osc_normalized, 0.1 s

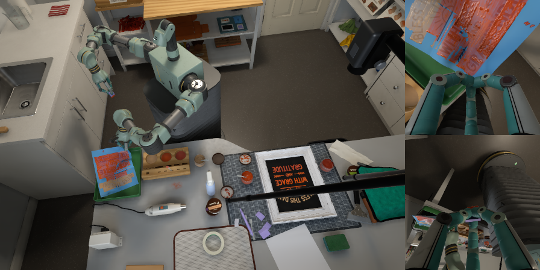R 369 -262 198, -3 34 -94, -91 38 17, 1, tips 0 -8 146, 7 1 146, -9 7 147. L 498 42 50, 33 8 -94, 64 -75 17, 0, tips 0 7 132, 8 0 132, -4 -6 132. Base. Camera 542 931 1280, -30 -44 -84, -76 65 -7

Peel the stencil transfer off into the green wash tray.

[0.000, 0.000, 0.000, 0.000, 0.000, 0.000, 1.00, 0.000, 0.000, 0.000, 0.000, 0.000, 0.000, 0.000, 0.000, 0.000, 0.050, 0.051, 0.068, -0.011, -0.041, -0.013, 0.93, 0.000, 0.000, 0.000, 0.000, 0.000, 0.000, 0.000, 0.000, 0.000, 0.000, 0.000, 0.000]
